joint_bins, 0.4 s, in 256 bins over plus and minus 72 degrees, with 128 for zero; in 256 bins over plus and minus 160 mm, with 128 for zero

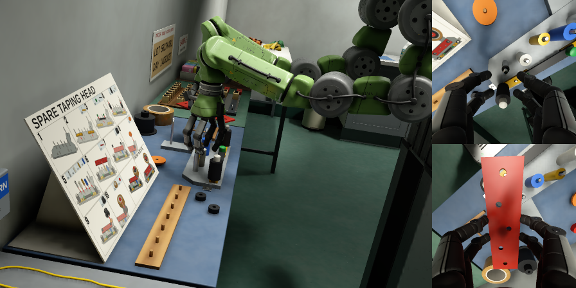R joints -3 8 51 55 117 151 64, 561 -173 124, 0 0 -100, 56 83 0, 50, tips 18 -32 146, 18 34 146, -18 34 146, -18 -32 146. L joints -15 -5 73 36 133 131 -158, 526 80 96, 0 0 -100, -58 -81 0, 43, tips 18 29 147, 18 -30 147, -18 -25 147, -18 25 147. Torso joints 782. Base. Camera 415 1180 525, 7 -93 -35, -98 -12 13

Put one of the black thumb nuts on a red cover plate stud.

112 134 113 140 119 138 184 71 128 128 128 128 128 128 128 128 128 128 128 128 139 115 138 138 119 141 151 86 128 127 128 128 129 128 128 128 128 128 128 128 128 128 128 128
